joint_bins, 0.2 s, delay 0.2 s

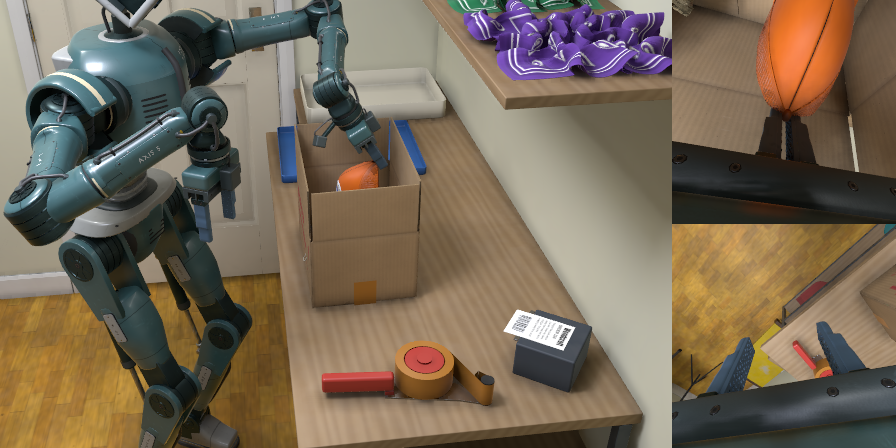R joints 81 62 -57 109 94 -115 46, 410 -312 1128, 1 0 -100, -1 100 0, 70. L joints 100 38 -107 108 63 -84 104, 523 196 1023, 45 27 -85, -51 86 0, 6. Torso joints 447. Base. Camera 1046 -1283 1828, -34 78 -53, 92 39 -1

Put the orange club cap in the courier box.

130 127 129 127 129 126 128 162 121 125 120 124 119 136 135 14 125 128 128 128
